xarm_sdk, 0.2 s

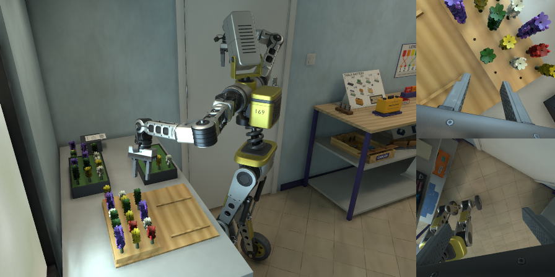R 297 -358 475, 0 0 -100, 0 -100 0, 110. L 279 542 167, -2 26 -97, 100 10 0, 48. Base. Camera -467 1410 839, 41 -81 -41, -89 -45 0
right.set_servo_cartesian([297.0, -358.2, 474.8, -180.0, -0.1, 0.1])
right.set_gripper_position(850)
left.set_servo_cartesian([278.7, 541.9, 166.8, -180.0, -14.9, 95.6])
left.set_gripper_position(371)
base.move(0.0, 0.0, 0.0)

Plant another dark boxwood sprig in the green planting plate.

right.set_servo_cartesian([297.1, -358.3, 474.8, -180.0, -0.1, 0.1])
left.set_servo_cartesian([274.0, 568.4, 157.8, -180.1, -15.1, 95.6])
base.move(-0.1, 0.0, 0.0)
